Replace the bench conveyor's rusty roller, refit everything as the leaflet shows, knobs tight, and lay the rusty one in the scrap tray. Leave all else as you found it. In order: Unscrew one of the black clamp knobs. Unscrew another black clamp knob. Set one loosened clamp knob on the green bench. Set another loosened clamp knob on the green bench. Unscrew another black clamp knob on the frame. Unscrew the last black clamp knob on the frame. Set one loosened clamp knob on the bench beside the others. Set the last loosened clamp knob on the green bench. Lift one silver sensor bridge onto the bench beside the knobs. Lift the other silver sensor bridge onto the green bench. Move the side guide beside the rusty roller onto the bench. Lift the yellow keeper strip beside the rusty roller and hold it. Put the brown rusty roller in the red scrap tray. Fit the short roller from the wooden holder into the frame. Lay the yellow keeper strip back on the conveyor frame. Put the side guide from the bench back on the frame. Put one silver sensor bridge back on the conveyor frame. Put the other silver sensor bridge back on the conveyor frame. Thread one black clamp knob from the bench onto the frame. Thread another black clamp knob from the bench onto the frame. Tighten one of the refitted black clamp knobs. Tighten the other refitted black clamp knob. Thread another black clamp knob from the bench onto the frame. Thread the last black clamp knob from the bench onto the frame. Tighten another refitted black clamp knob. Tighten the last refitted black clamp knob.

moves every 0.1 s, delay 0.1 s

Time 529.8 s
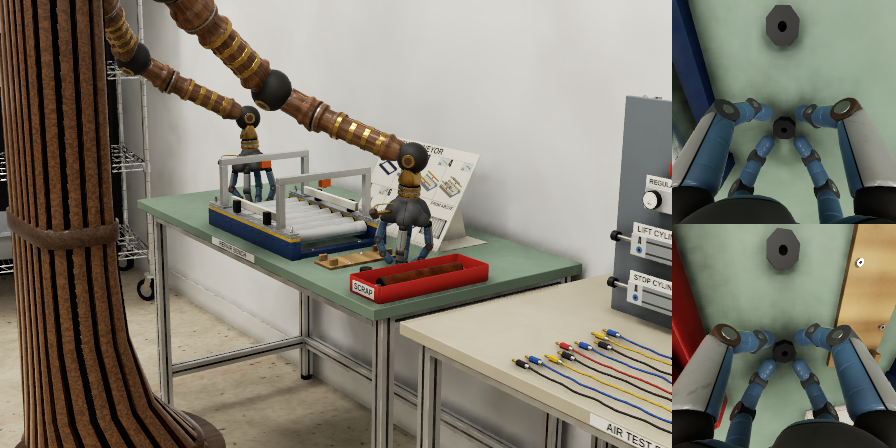C514 R544683899493599510520492598042t500470679i532500679m500532679r470500679e456572917 L432683999506599490402508519048t500534678i534500679m500466679r466500678e340562999

Rt500504501i494500500m500495500r504500501 Lt500496500i496500500m500504500r504500500
Rt500504501i494500500m500494500r504500501 Lt500496500i496500500m500504500r504500500
Rt500504501i494500500m500494500r504500501 Li496500500m500504500r504500500
Rt500502500i499500499m500497500r500499500 Lt500497500i496500500m500504500r504500500
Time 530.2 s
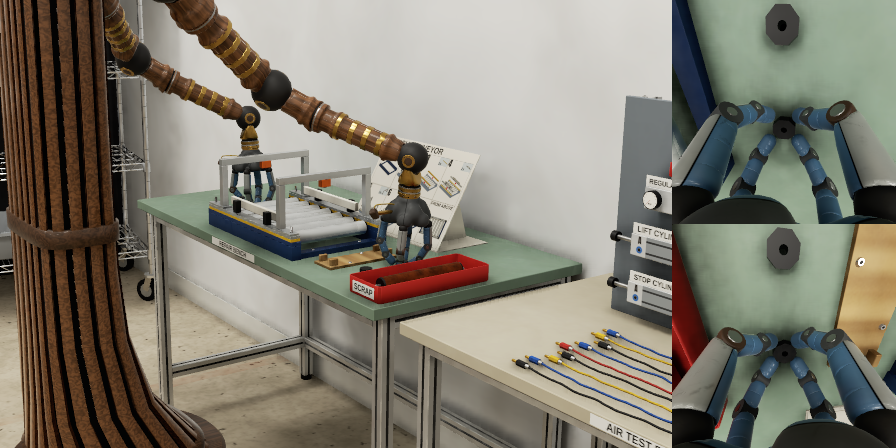C514 R544683899493599510520492598032t500475679i526500680m500526680r475500679e456572917 L432683999506599490402508519038t500528678i530500679m500471679r471500678e341562999

Rt500503498i493500496m500494497r506500497 Lt500497500i495500500m500505500r504500500
Rt500507496i487500493m500488494r511500494 Lt500497501i495500500m500505500r504500501
Rt500510494i483500491m501484491r516500491 Lt500497501i495500500m500505500r504500501
Rt500509495i484500492m501485492r515500492 Lt500496501i495500500m500505500r504500500
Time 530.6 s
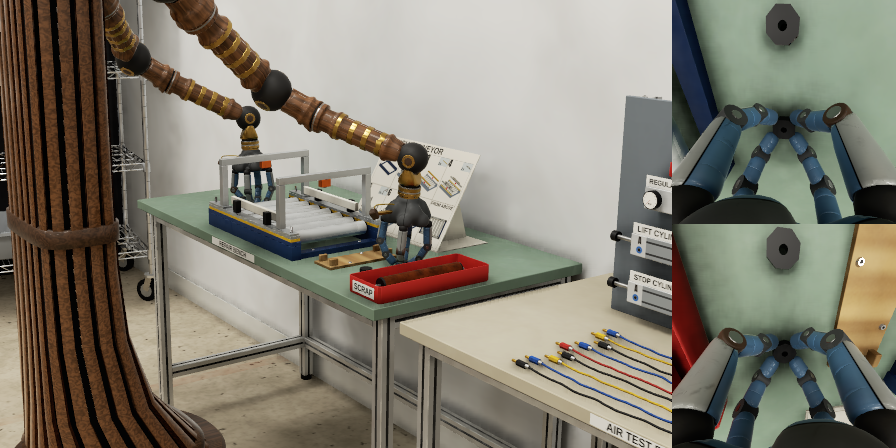C514 R544683899493599510520492598029t500476678i525500679m499525679r476500678e456572917 L433683999506599490402508519030t500525679i525500679m500475679r475500679e341562999

R499494500r514500493 L499495499t500498499i496500498m500504498r503500498e502496502
R499481500 L499486498t500495497i491500495m500509495r509500495e499492506
R499465500t500506498i489500495m501491495r509501496e498488515 L500474499t500491494i486500492m500514492r514500492e495489508
R499454499i488500495m501490495r510501496e498484518 L499466499i486500492r514500492e493485509
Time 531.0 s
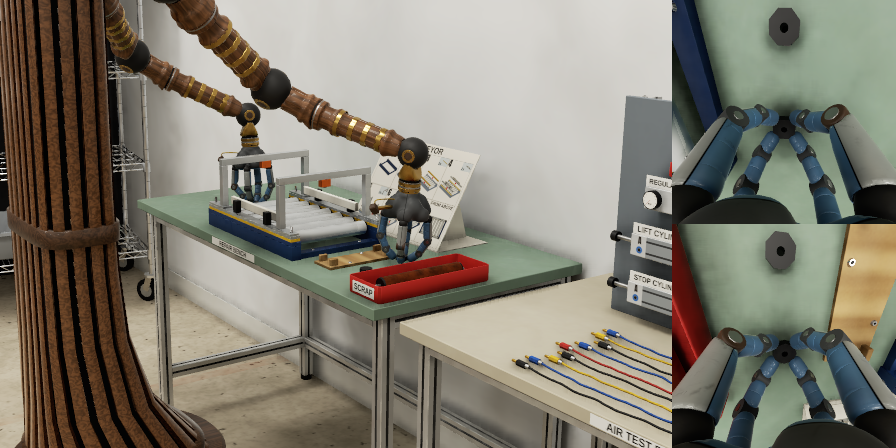C514 R544675900493599510520491598029t500476678i525500679m499525679r476500678e455570921 L433678999506599490402508519027t500524679i523500679m500477678r477500678e338559999

R497453506t500507497i487500494m501488494r512501495e496483519 L500461499e494483510
R495458520t500509496i485500493m501487494r514500494e493484521 L504459497e497483510
R493470534t500509495i484500492m501486493r514500493e489486521 L512464494e507485508
R490486544e486489519 L523472490e520489505
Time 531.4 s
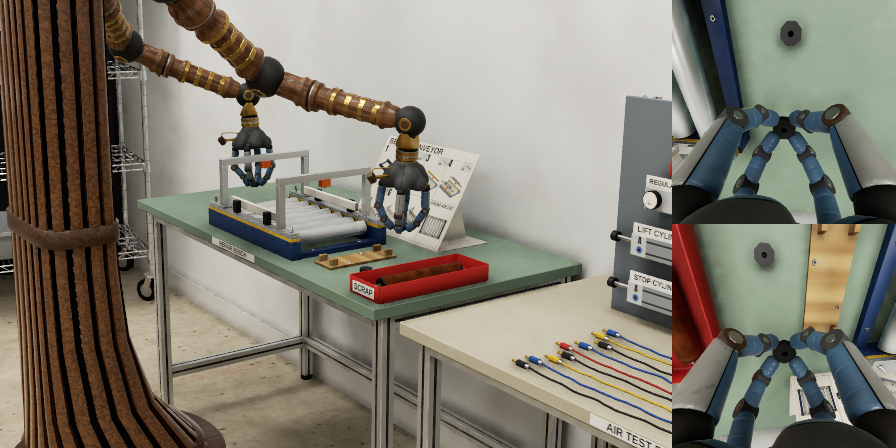C514 R542658906494599511520491597029t500476679i525500679m499525678r477500679e451565929 L434662999507599491402508519026t500523678i523500678m500478678r477500678e334553999

R488496549t500509495e484491516 L532482486e530494501
R488498550t500508496i486500493m501488494r512501494e484492514 L536491484e536499497
R488498550t500509495i484500492m501486493r514501492e486492513 L537497483e539501494
R487498550t500508496i486500493m501488494r512501494e487492512 L536498484e538501492
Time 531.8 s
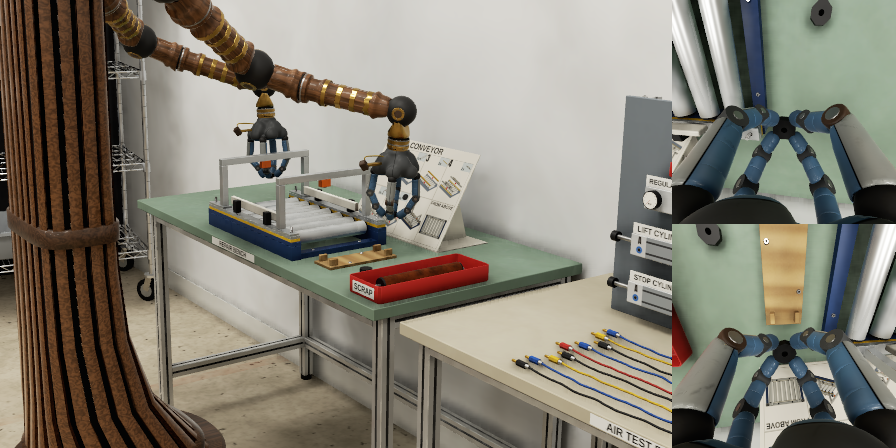C514 R537656931493599510520492598029t500476678i525500679m500525678r477500678e442560939 L451656999506599490402508519026t500523678i523500678m500478678r477500678e349549999

R487498548t500507497i487500494m501489495r511500495e489492510 L532497485e535501492
R488498545t500508496i486500493m501488494r512500494e492493509 L528497487e531501491
R490498539t500507497i487500494m501489495r511500495e495494506 L524499489e527502491
R492499532t500506497i489500495m501491495r510501495e498495504 L520501490e523502491
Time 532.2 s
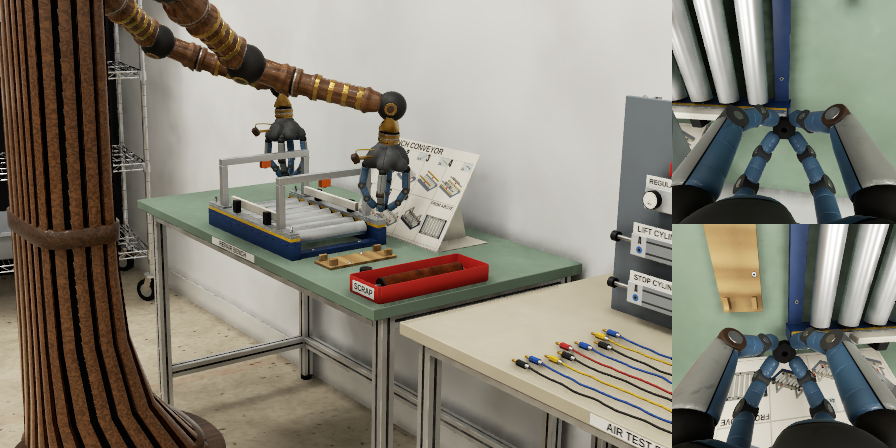C514 R532656952493599510520492598029t500476678i525500679m500525678r476500678e436557944 L464656999506599490402508519026t500523678i523500678m500478678r477500678e361549999

R494502522m501491496e501497501 L514503493
R496507512e504500498 L507505496
R498507504 L502505497
R499503500
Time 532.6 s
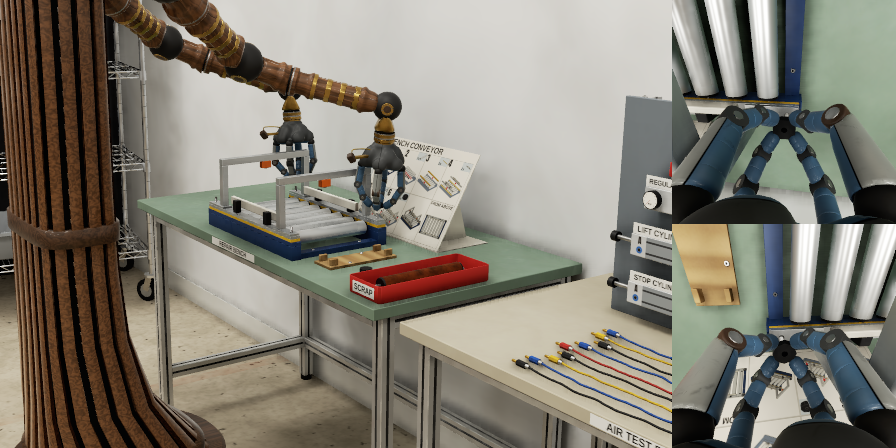C514 R530658959493599510520492598029t500476678i525500679m500525679r476500679e436556944 L468658999506599490402508519026t500523678i523500678m500478678r477500678e366550999

hold
hold
hold
R500503497 L499503499
R500507496 L499506500
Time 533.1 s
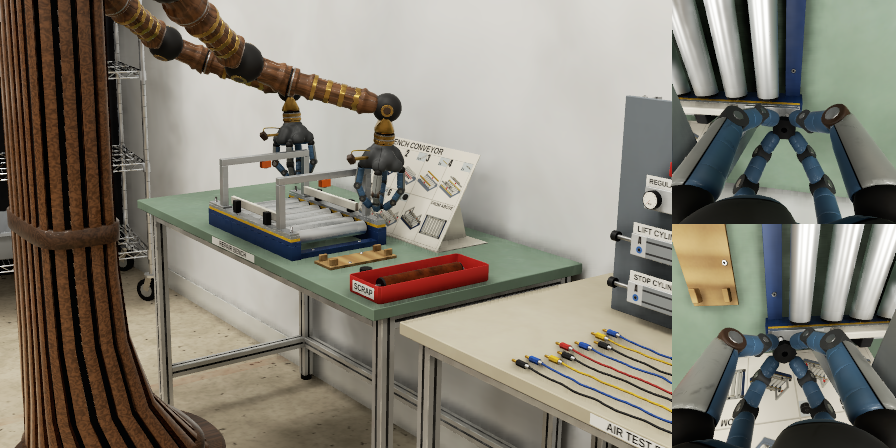C514 R530659959493599510520491598029t500476678i525500679m500525679r476500678e436557944 L468659999506599490402508519026t500523678i523500678m500478678r477500678e366551999

R500507497 L500505499
R500504498 L500503499
R501502499 L500502500
R502501500 L501501501
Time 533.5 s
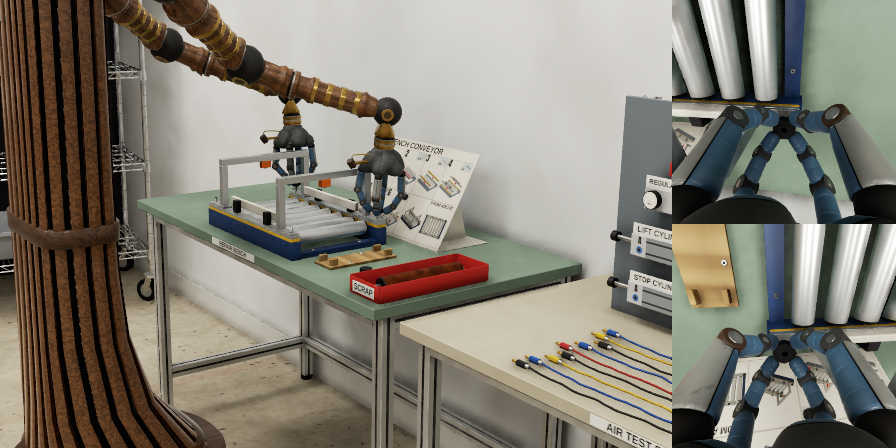C514 R530661959493599510520491598029t500476678i525500679m500525679r476500678e436558943 L468661999506599490402508519026t500523678i523500678m500478678r477500678e367552999

R500500501t500507497i488501494m500490495r510500495 L499500501
R498500501t500508496i486501493m500488494r512500494 L497501502
R497500499t500509496i485501493m500487494r513500494 L496501499
R497499496i485501493r514500493 L496500496
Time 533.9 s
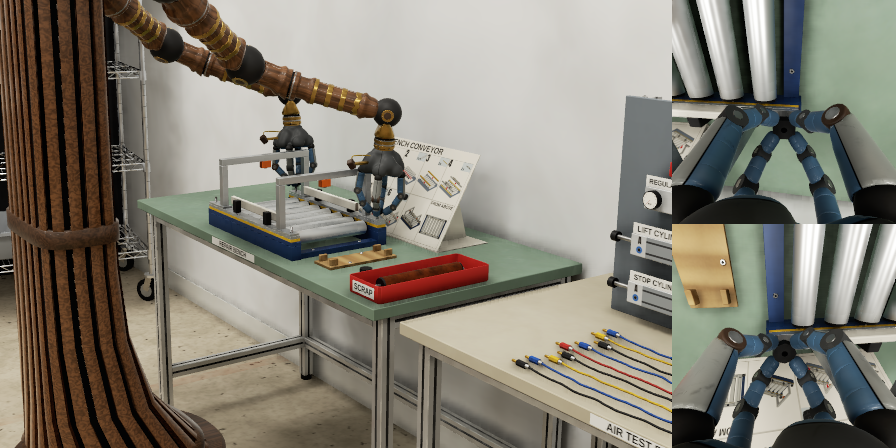C514 R530662959493599510520492598029t500476678i525500679m499525678r476500678e437558942 L468661999506599490402508519026t500523678i523500678m500478678r477500678e367552999

R499499495t500508496i487500494m501489495r512500494 L499499495
R502499495t500506497i489500495m502490495r510500495 L502499495
R504499497 L503499497
R504499499 L504499500t500491495i488500494r513500494
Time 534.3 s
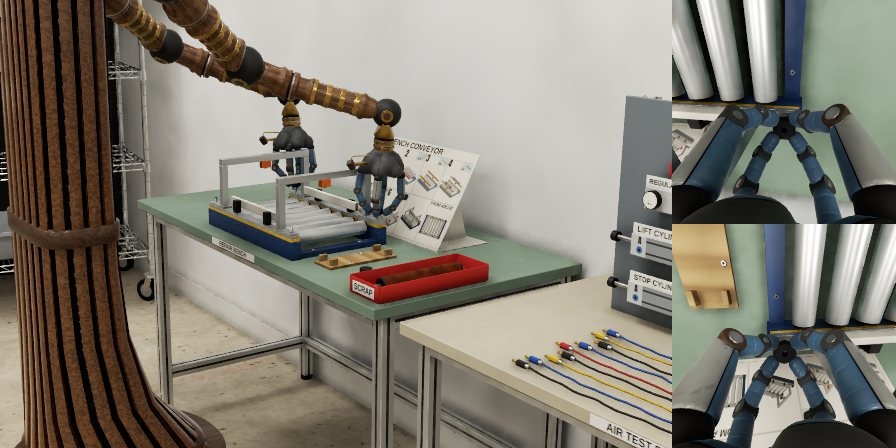C514 R530662959493599510520491598029t500477678i525500679m499525679r477500678e436559942 L468662999506599490402508519026t500523678i523500678m500478678r477500678e366553999

R502499501t500507496i486500493m500488494r512500494 L501499502
R500500502t500509496i484500493m500487494r513500494 L499499502
R499502500t500510495i483501492r513500493 L498501501
R499503498i484501492m500487494 L499502499
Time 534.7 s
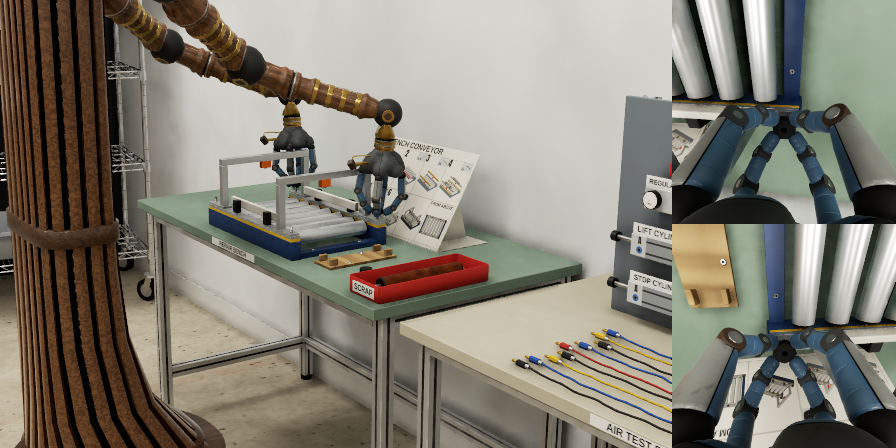C514 R531662959492599510520491598029t500476678i525500679m500524678r477500678e437558942 L468662999506599490402508519026t500524678i523500678m500478678r477501678e367553999

L499502498
Rt500508496i487500494m501489495r511500495
R500499498t500507497i488500495m501490496r510501496
Rt500508496i486500494m501489495r511501495
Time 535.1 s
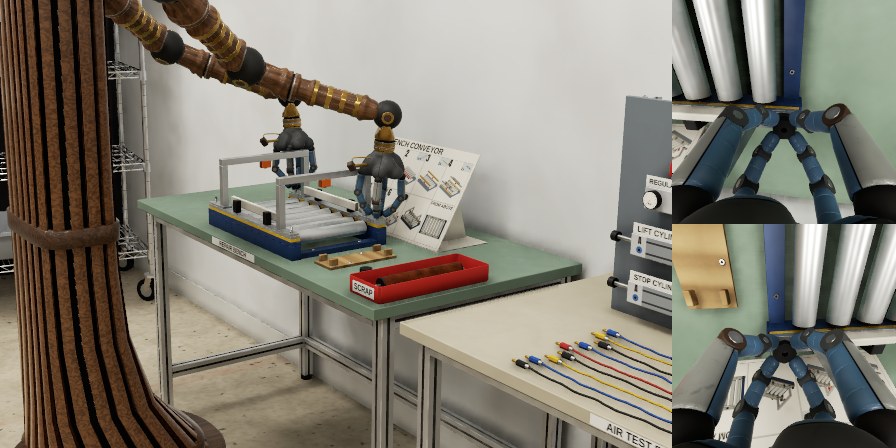C514 R530663959493599510520491598029t500476678i525500679m500525678r477500678e437559942 L468663999506599490402508519026t500524678i523500678m500478678r477500678e367553999

Rt500506497i489500495m501491496r509501496
hold
Rt500503499i494500498m500495498r505500498 Lt500495498i494500497m500506497r507500497
R500501498t500501500i499500500m499500500r501500500 L500500499t500501500i499500500m500501500r501500500
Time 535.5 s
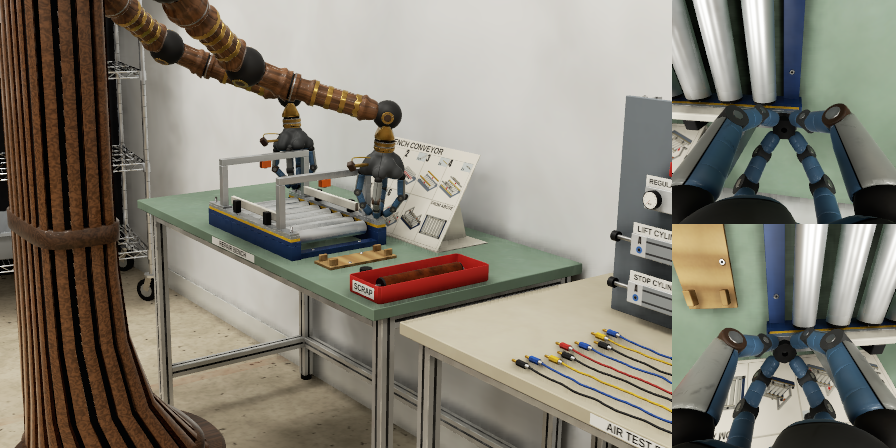C514 R530663959493599510520491598029t500476678i525500679m500525679r477500679e437559942 L468663999506599490402508519026t500524678i523500678m500478678r477500678e367553999

R498502496t500499500i501500500m500501500r499500500 L497501500i501500500m500499500r499500500
R495501492t500498500i501500500m500502500r498500500 L493501503t500502500i501500500m500499500r498500500
R492502489t500497499i502500499m500501499r497500499e496501500 L490501506t500502500i501500499m500499499r497500500e498499501
R490503489t500497500i503500500m500500499r497500500e496502501 L489501507t500503500i501501499m499500499r497500500e497497501
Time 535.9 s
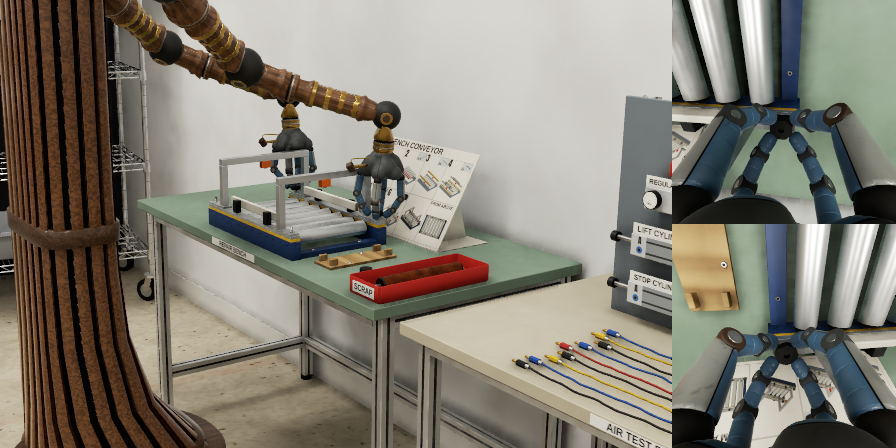C514 R530664957493599511520491598038t500475679i527500680m499532681r475500679e436560942 L466664999507599490402509519034t500525678i527499679m502472680r476500678e366554999

R490503488t500492500i508500499m502502497r491500500e495504499 L488501508t500509500i507501498m497495497r491500500
R491502487t500487500i513500499m502505496r486500500e496504498 L487501509t500514500i513501498m496491496r486500500
R491502487499500500500t500483500i517500499m502508495r482500500e496504498 L487501508t500518501i520500500m495489495r481500501
R490502487t500482500i518500500m501511495r481500500e496504499 L488501507t500519501i520500501m495487495r480500501
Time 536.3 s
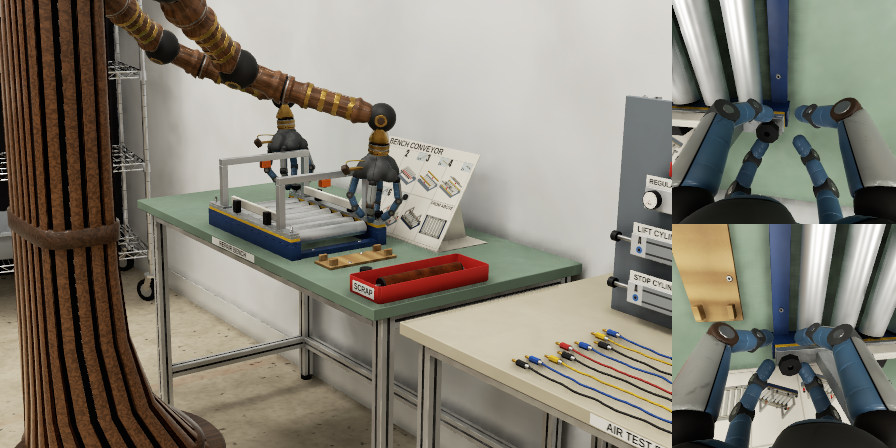C514 R526665954493599511520491597062t500464678i536500678m500546680r465500678e432561943 L462665999507599490402509519061t500537678i536500677m500456680r465500678e363553999

R490502487t500482501i519500501m501515496r481500501 L489500505500500500500t500519500i518500501m499481496r480500500
R491501488t500485501i516500501m501515497r484500501 L490500505t500514500i514500501m499480498r484500500
R500501491t500491500i510500500m501512498r490500500 L493500497m501492502
R514501495 L496500483i504500500m502501503
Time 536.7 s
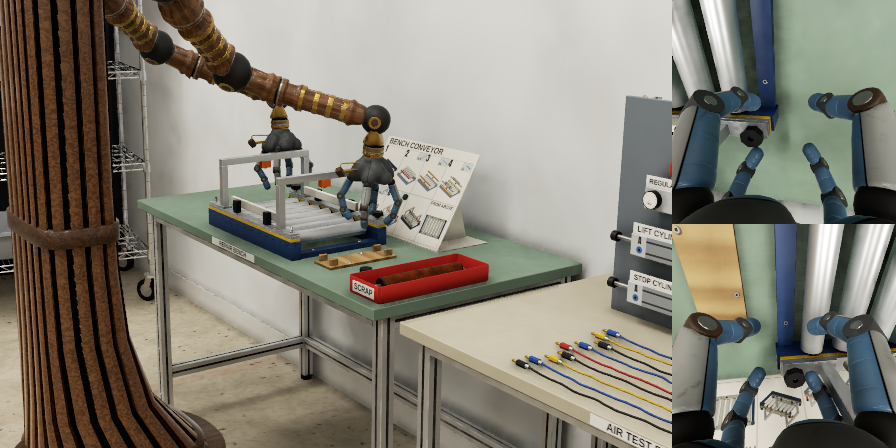C514 R523666949494599510521492597101t500443679i557500679m499563676r444500679e428563943 L458665999507599490402509519102t500558679i557500679m498436675r443500679e358553999

R521500494m501503501 L495499477m502505503
R520499490m499498501 L492499478m503506501
R514499484m497494502 L484500483m505509501
R507499478m498492502e511500494 L476500489m505512500e483501503
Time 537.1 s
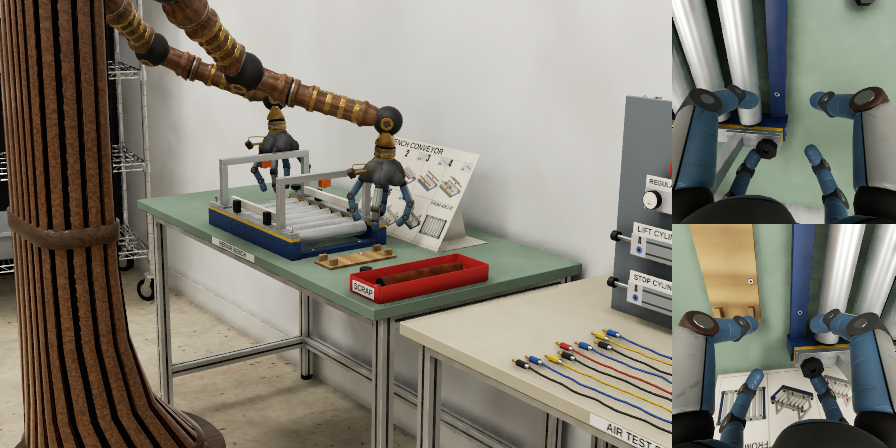C514 R531666946493599510520492598110t500441679i559500679m501570677r441500679e436562940 L455665999507599490402509519108t500559679i559500679m498432679r441500679e354555999

R494499474m499490501e499503498 L473499502m503514499e482498504
R479498475m500491501e484507502 L474498520m500513498e484498504
R472500490m502493501e477506505 L488499527m498506499e500498501
R474500514e479501507 L513500526m498500500e525497497
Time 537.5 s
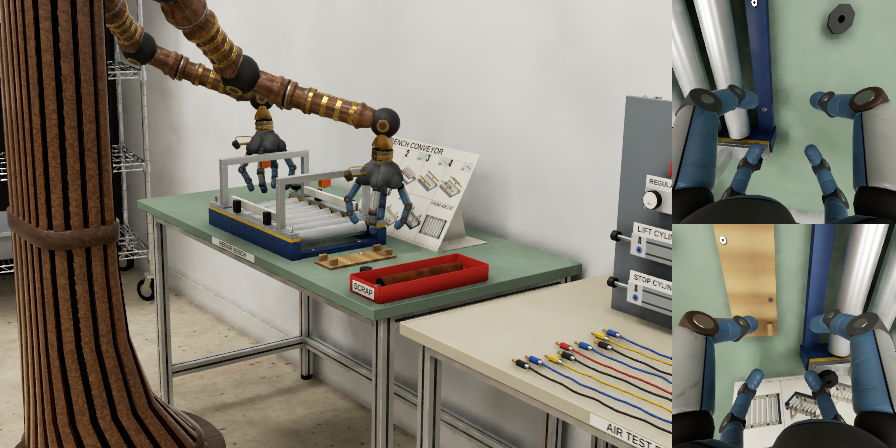C514 R525666936494599510520491597100t500441679i559500679m499560678r441500679e430565940 L445665999507599490402509519094t500560679i559500679m502446678r441500679e345554999

R487501526m501500500e490497506 L528500513m498495501
R503501524e506494502 L528499496
R514500518m497506501 L520498485m500495500
R519499509m496506501 L511498479m503494500
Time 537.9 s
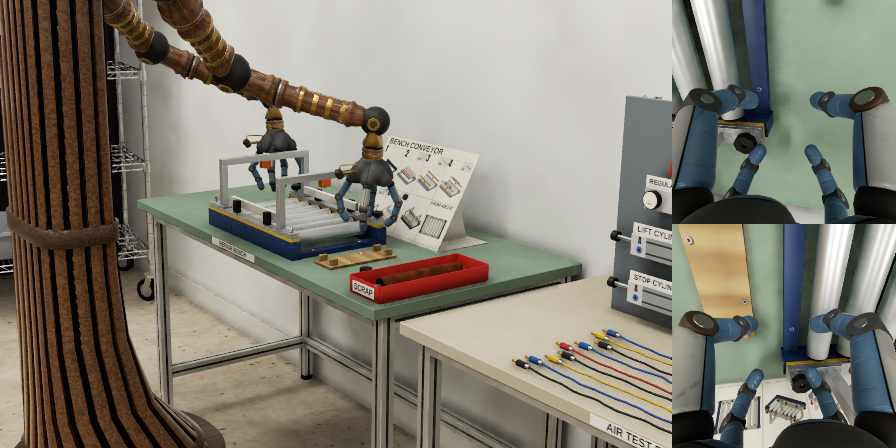C514 R523666947493599510520492598096t500441679i559500679m505556678r441500679e428563942 L455666999506599489402508519095t500560679i559500679m497445678r440500679e355554999

R519498500m494506501 L502498477m505493501
R519498491 L494499476m506495501
R514499482m492497500 L485499480m509501500
R509499474m492493499e512501494 L476499487m508508499
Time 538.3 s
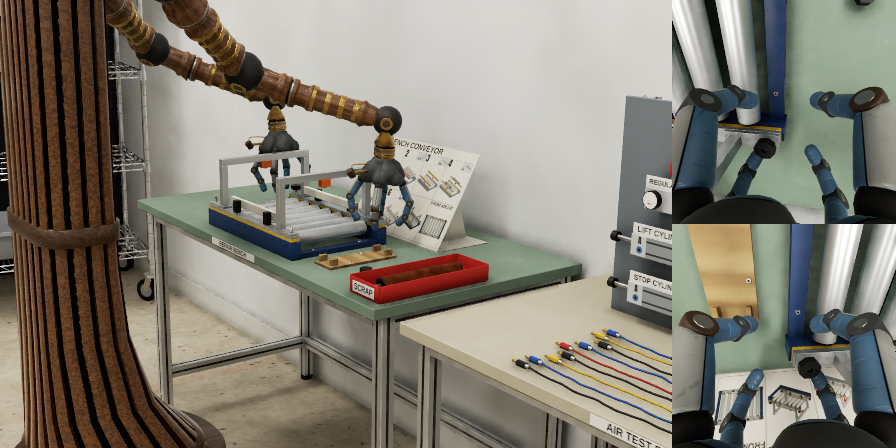C514 R531666947493599510519492598109t500441679i559500679m504569680r441500679e436562940 L456666999507599490402509518110t500560679i559500679m494430680r440500679e355554999

R496499471m493489499e501503498 L472499501m509512499e480499505
R479498474m497489499e484507501 L473499519m506514499e484496505
R472499490m502497500e477506504 L487499528m502512499
R475500513m504500500e480501507 L511500527m497506499
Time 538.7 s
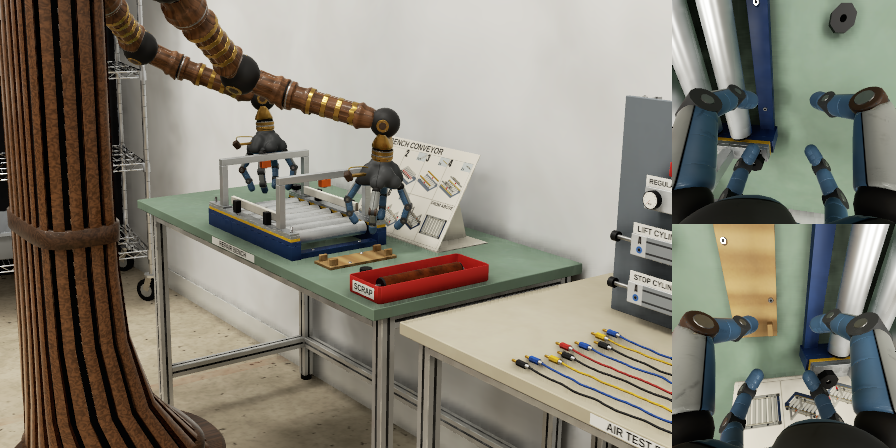C514 R526666936494599510520491598099t500441679i559500679m495559679r441500679e433564939 L445665999507599490402509519100t500560679i559500679m506440679r440500679e345554999

R487501526m504501500e491496506 L527500513m495500500
R504501525e507494502 L528499496m495497501
R515501518m499504501e519494498 L521499484m497492502
R519500509m496505501 L511499478m500492501
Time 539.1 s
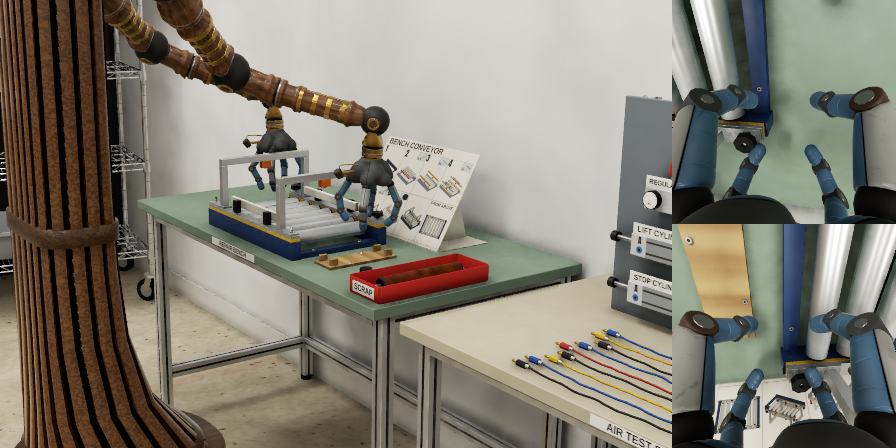C514 R523666947493599510520491598096t500441679i559500679m504556678r441500679e428563942 L455666999506599489402508519094t500560679i559500679m497446678r440500679e355553999

R520498500m495505501 L502498476m504492501
R519498490m494502500 L493499477m506493501
R515498482m493497499 L484499481m507500500
R509498475m492492499 L476499487m507506500
